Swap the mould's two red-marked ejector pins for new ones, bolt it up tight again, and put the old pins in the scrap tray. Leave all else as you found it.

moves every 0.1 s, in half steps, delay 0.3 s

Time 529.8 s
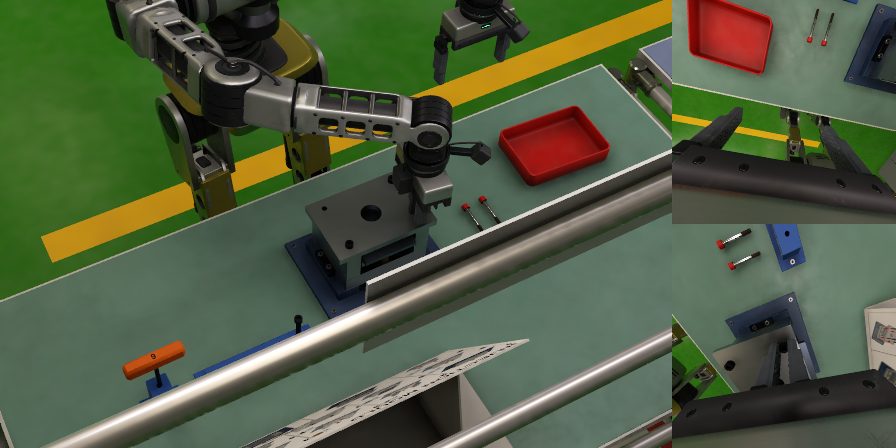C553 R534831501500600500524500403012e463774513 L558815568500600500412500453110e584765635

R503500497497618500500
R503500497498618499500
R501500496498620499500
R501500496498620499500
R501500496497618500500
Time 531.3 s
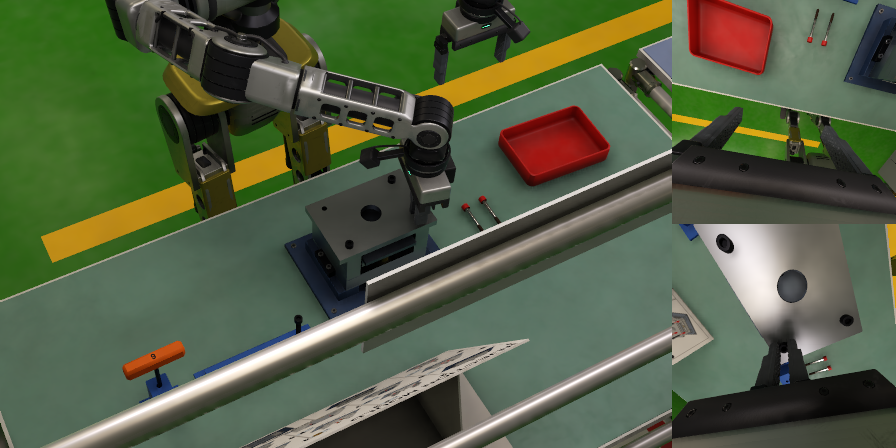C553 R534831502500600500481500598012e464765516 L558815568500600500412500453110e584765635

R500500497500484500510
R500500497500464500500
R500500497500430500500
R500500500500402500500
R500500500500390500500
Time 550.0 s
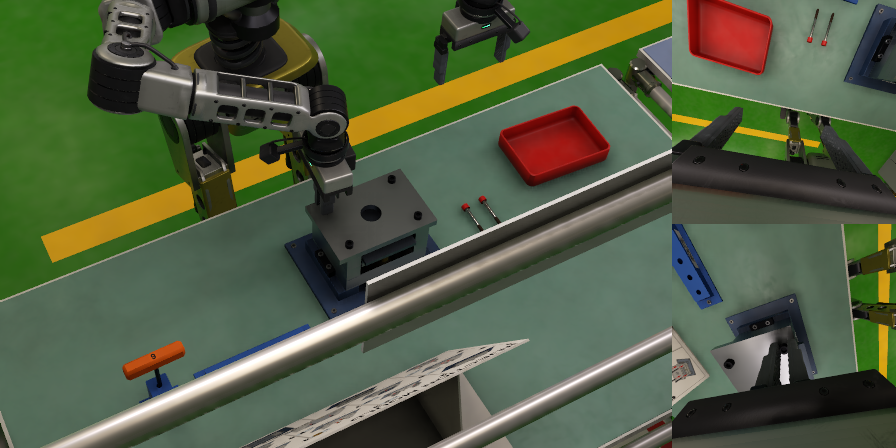C553 R497830506500600500462500593012e427758504 L558815568500600500412500453110e584765635

R502500501500400500500
R500500500500386500500
R500500500502382501500
R501500498500382500500e498512496
R501500498500382500500
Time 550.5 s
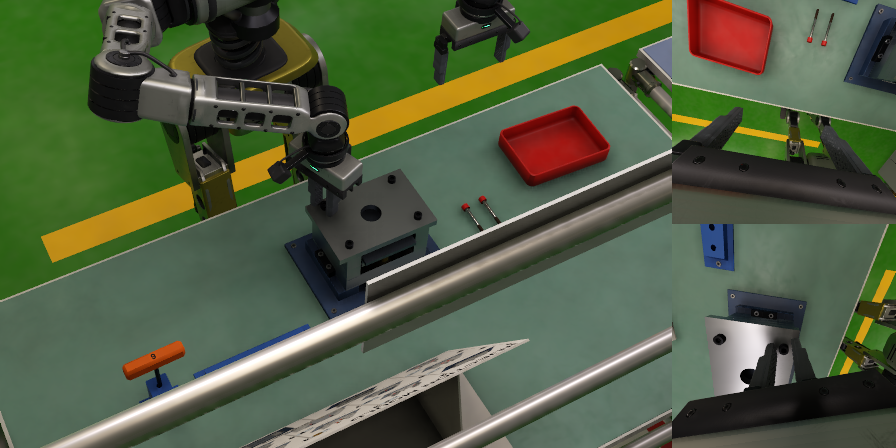C553 R497831506500600500417500556022e426761503 L558815568500600500412500453110e584765635

R500500500500382500500
R500500500500382500500
R500500500500382500500
R500500500500382500500e500510497
R500500500502382501500
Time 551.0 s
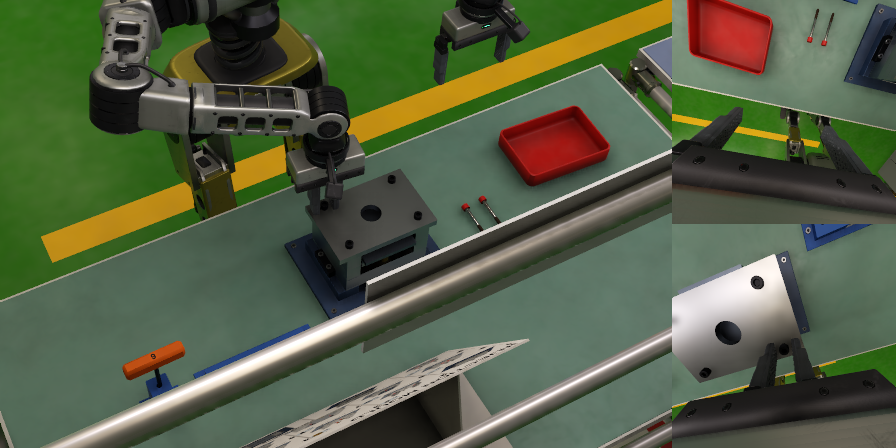C553 R497831505500600500411500454022e426765501 L558815568500600500412500453110e584765635

R500500500502382501500
R500500500500382500500
R500500500501382498500e497508497
R499500502502382501500
R500500500500382500500
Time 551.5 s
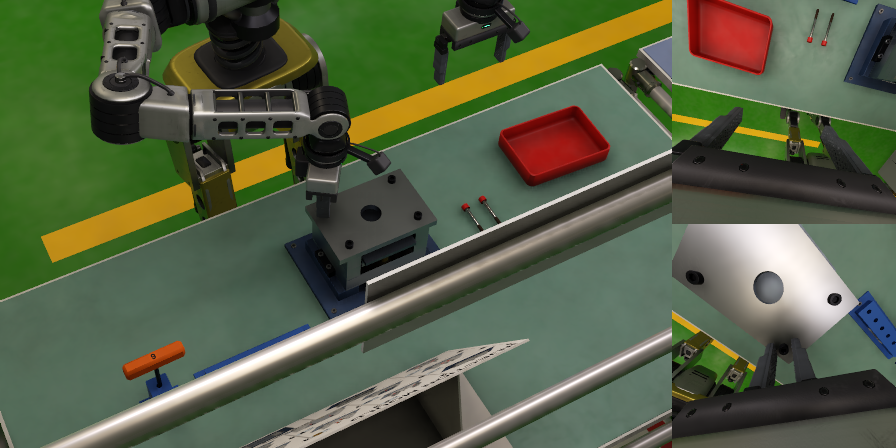C553 R497831505499600500488500401022e426769500 L558815568500600500412500453110e584765635

R502500501500382500500
R500500500500382500500
R500500500502382501500e498506499
R500500500502382501500
R500500500500382500500
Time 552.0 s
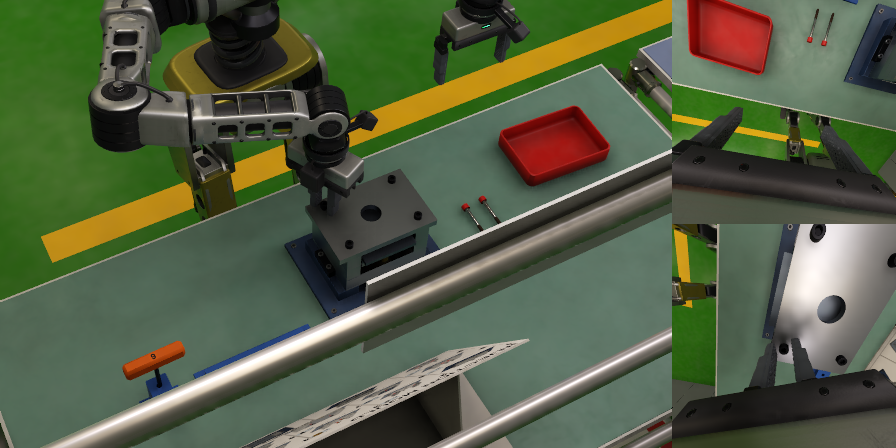C553 R497831506500600500588500452022e425772500 L558815568500600500411500453110e584765635

R500500500500382500500
R500500500500382500500
R500500500502382501500e503504500
R500500500502382501500
R500498500500390500500
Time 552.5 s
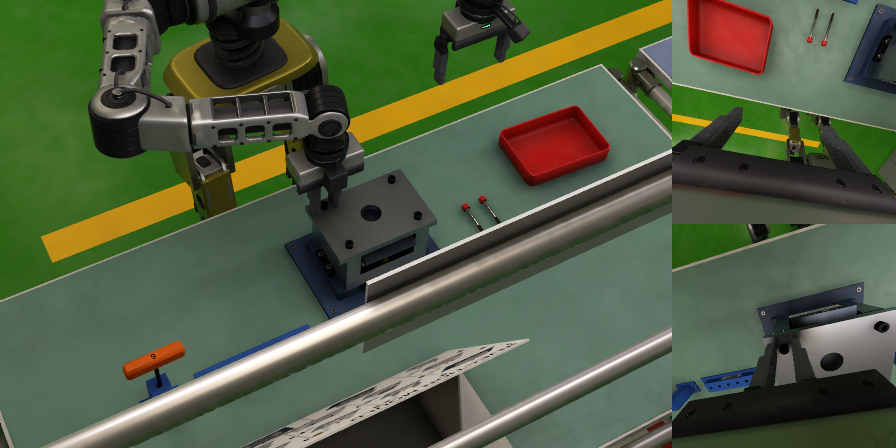C553 R497830505500600499583500555022e425775499 L558815568500600500412500453110e584765635

R500500500500430500500
R500500500500472500500
hold
hold
R500502500500518500478
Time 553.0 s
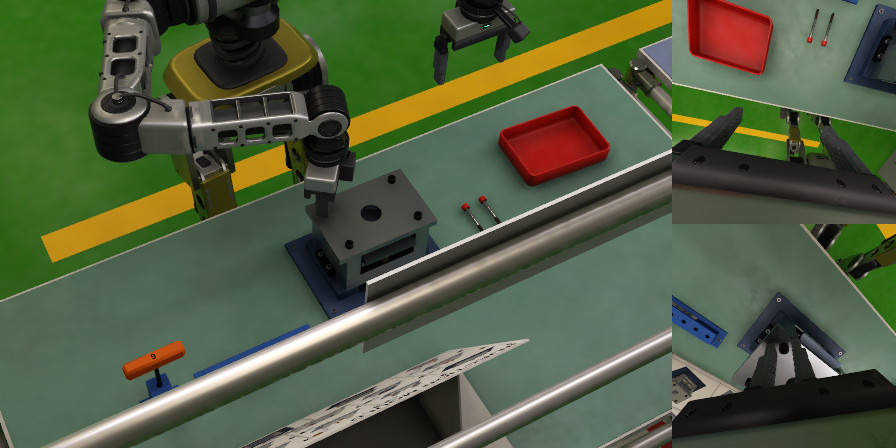C553 R497830505500600500513500599022e425776499 L558815568500600500412500453110e584765635

R500502500500538500500
R500500500500570500500e499490502
R500500500500600500500
R500500500500616500500
R500500500500618500500
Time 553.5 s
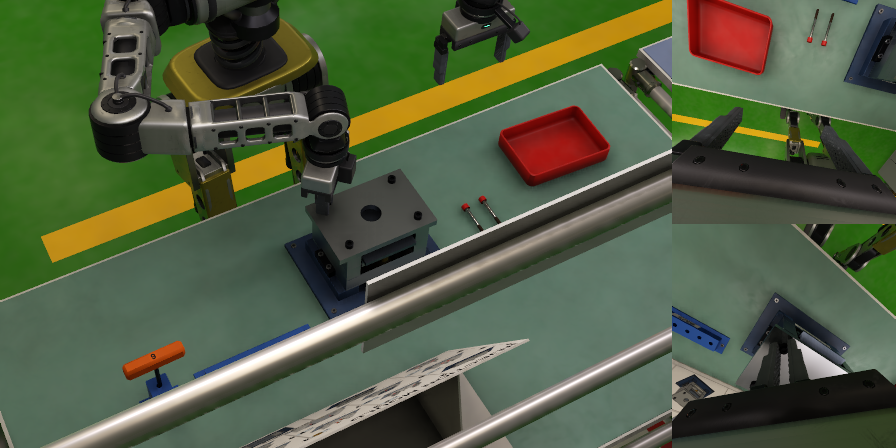C553 R497830505500600500531500595012e425777499 L558815568500600500412500453110e584765635

R500500500500618500500
R500500500500618500500e500484503
R500500500499618502500
R500500500499618502500
R500500500498618499500
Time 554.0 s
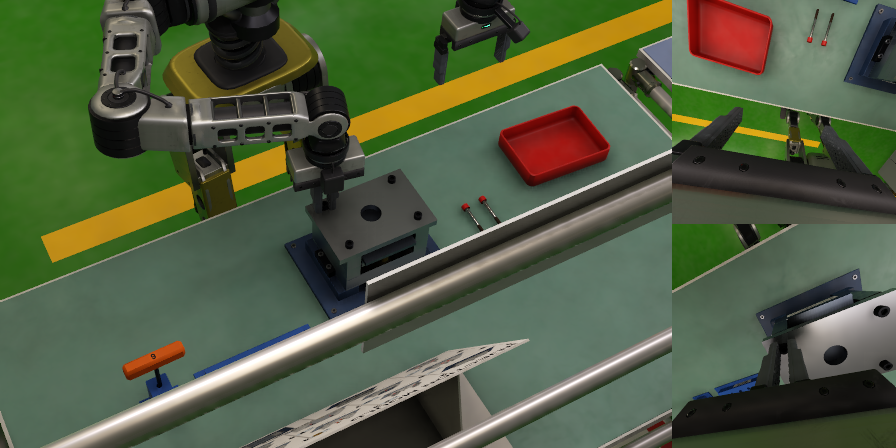C553 R497831506500600500598500520012e425775499 L558815568500600500412500453110e584765635

R500500500498618499500
R500500500500618500500
R500500500500620500500e502484504
R500500500500620500500
R500500500499618502500
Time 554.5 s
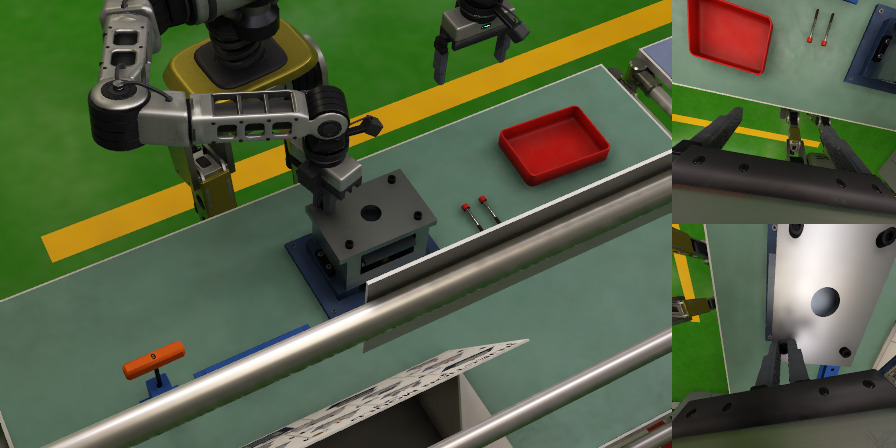C553 R497831506500600500564500423012e425772500 L558815568500600500411500453110e584765635

R500500500499618502500
R500500500500618500500
R500500500498618499500e502484504
R500500500497618500500
R500500500499618502500
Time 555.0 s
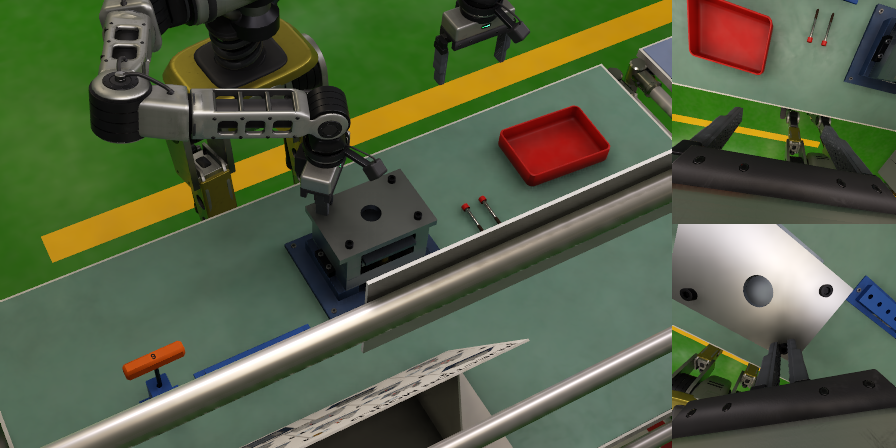C553 R497831506500600500462500408012e426769501 L558815568500600500412500453110e584766635

R500500500500618500500
R500500500500618500500e503482505
R500500500500618500500
R500500500500618500500
R500500500500618500500
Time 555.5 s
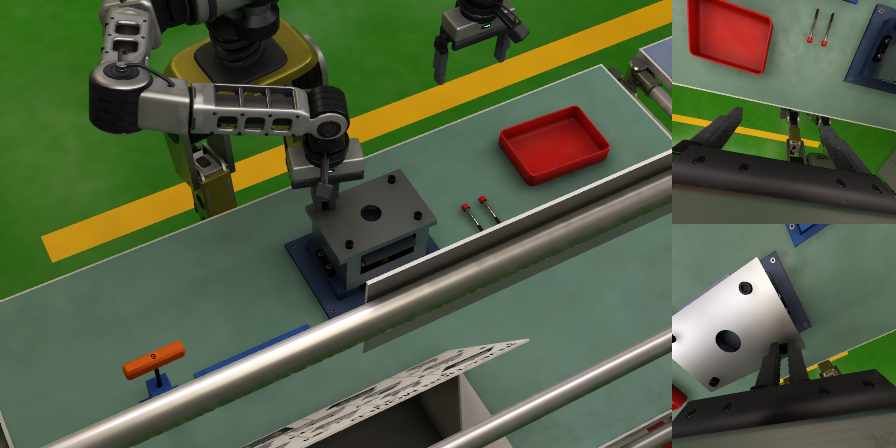C553 R497831506500600500400500490012e426765501 L558815568500600500411500453110e584765635

R500500500500620500500
R500500500499612502500e505478509
R500500500499570502500
R500500500500526500500
hold
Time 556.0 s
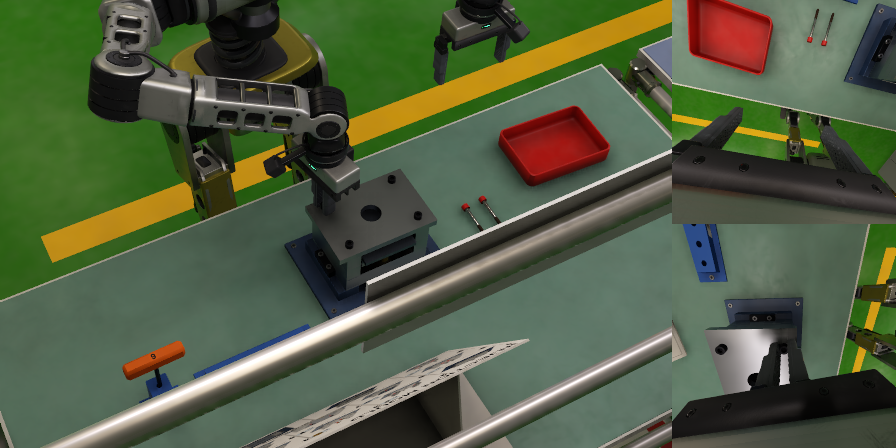C553 R497831506500600500436500577012e426761503 L558815568500600500412500453110e584765635

hold
R500500500500484500510
R500500500500464500500
R500500500500430500500
R500500500500400500500
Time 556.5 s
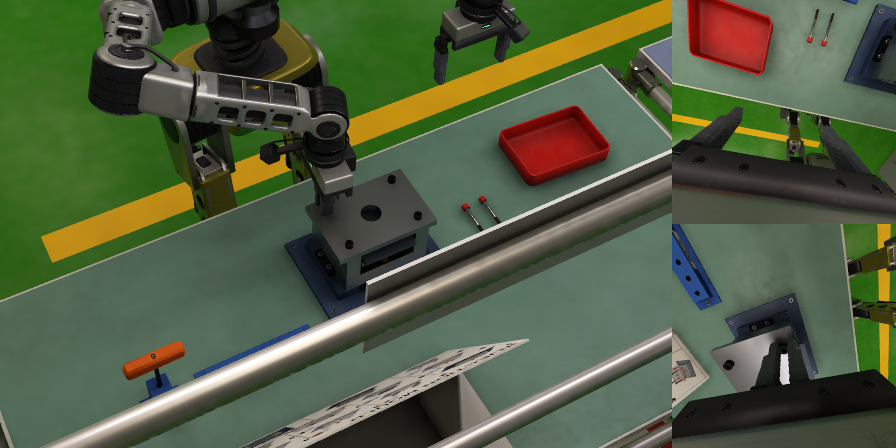C553 R497831506500600500462500593014e427759504 L558815568500600500412500453110e584765635

R500500500500384500500
R500500500500382500500
R500500500500382500500e498512496
R500500500500382500500
R500500500500380500500
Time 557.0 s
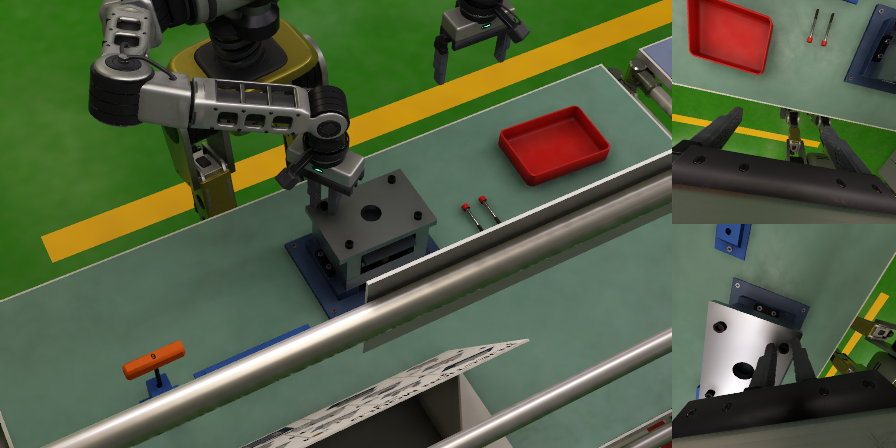C553 R497831506500600500408500538022e426762502 L558815568500600500411500453110e584765635

R500500500502380501500
R500500500502382501500
R500500500500382500500e500508497
R500500500500382500500
R500500500500382500500
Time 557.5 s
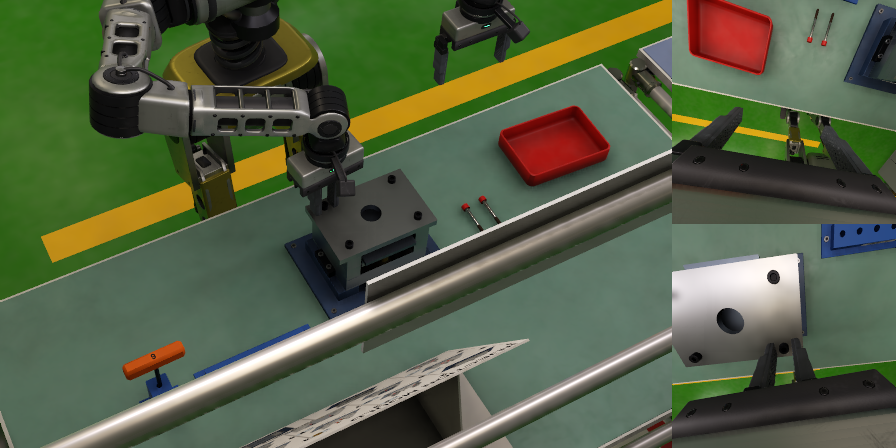C553 R497831506500600500423500436022e426767501 L558815568500600500412500453110e584765635

R500500500501382498500
R500500500503382500500
R500500500502382501500e503504500
R501500498500382500500
R500500500500382500500
